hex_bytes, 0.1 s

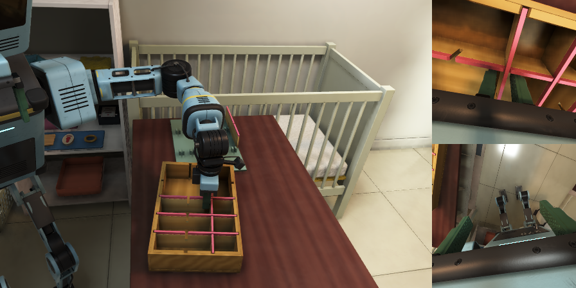R -393 367 534, 0 100 0, -75 0 -66, 110. L 24 716 715, -2 100 0, 3 0 -100, 22. Base. Camera 772, 4 58 81, 100 -7 0

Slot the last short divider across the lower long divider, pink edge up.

800800800800800800000800800800800800800CC9800800800
